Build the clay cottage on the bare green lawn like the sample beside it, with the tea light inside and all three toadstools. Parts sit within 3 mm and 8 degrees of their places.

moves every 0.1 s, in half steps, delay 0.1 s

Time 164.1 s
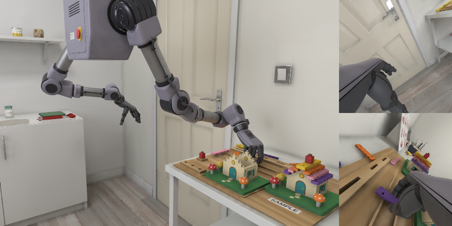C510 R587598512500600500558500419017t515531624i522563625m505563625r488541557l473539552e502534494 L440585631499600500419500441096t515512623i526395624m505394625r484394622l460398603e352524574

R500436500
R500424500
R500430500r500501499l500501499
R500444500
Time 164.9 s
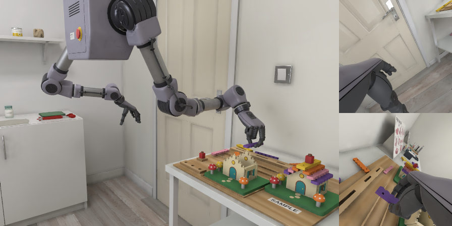C510 R587579512500600500558500419017t515531624i522563625m505563625r488543555l472540551e500535494 L440585631499600500419500441096t515512623i526395624m505394625r484394622l460398603e352524574

hold
B501499500
B506494500
B516484500
B527472500
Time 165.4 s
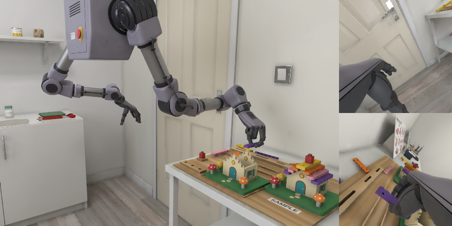C510 R588580511500600500558500419017t515531624i522563625m505563625r488543555l472540551e501534493 L441585631499600500419500441096t515512623i526395624m505394625r484394622l460398603e353524574

B536463500
B541458500
B541458500
B539461500
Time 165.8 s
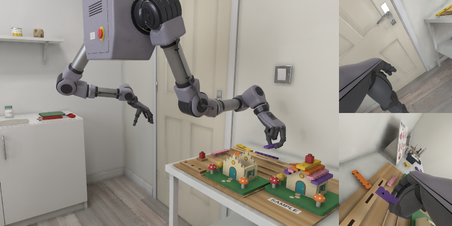C510 R613579507500600500558500419017t515531624i522563625m505563625r488543555l472540551e526534489 L466585626499600500419500441096t515512623i526395624m505394625r484394622l460398603e378524570

B531469500
B522479500
B510490500
Rt500508499
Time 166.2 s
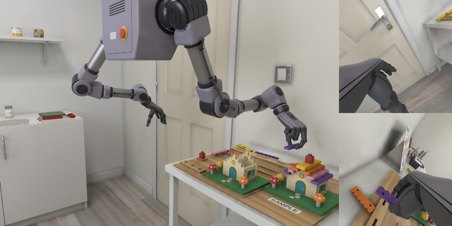C510 R627579505500600500558500419017t515531624i522563625m505563625r488543555l472540551e539534487 L480585624499600500419500441096t515512623i526395624m505394625r484394622l460398603e390524568

hold
hold
hold
hold
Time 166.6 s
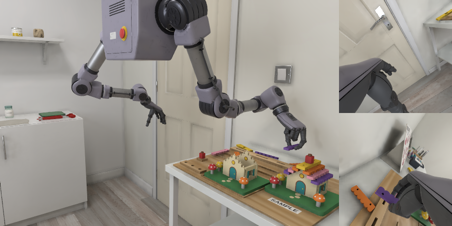C510 R626580505500600500558500419017t514531625i522563625m505563625r488543555l472540551e539534487 L479585624499600500419500441096t515512623i526395624m505394625r484394622l460398603e391524568

hold
R493498498500494500500
R485498497500486500500
R461496494500466500500
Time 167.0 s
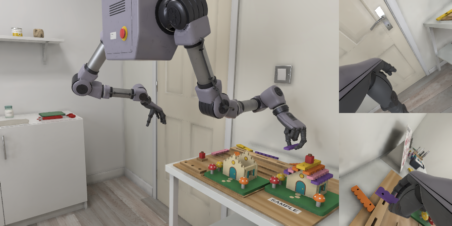C510 R625579505500600500562500422017t514531625i522563625m505563625r488543555l472540551e537536486 L479585624499600500419500441096t515512623i526395624m505394625r484394622l460398603e391524568

R440494488500446500500
R429492484500432500500
R432492484500426500500
R440490488502424499500
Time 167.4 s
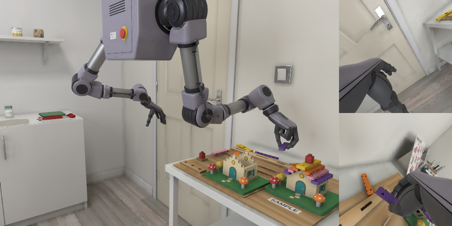C510 R612578502500600500590500456017t514531625i522563625m505563625r488543555l472540551e518543476 L479585624499600500419500441096t515512623i526395624m505394625r484394622l460398603e391524568

R442490487502424499500
R443492485500424500500
R446492488500424500500
R450492490502424499500
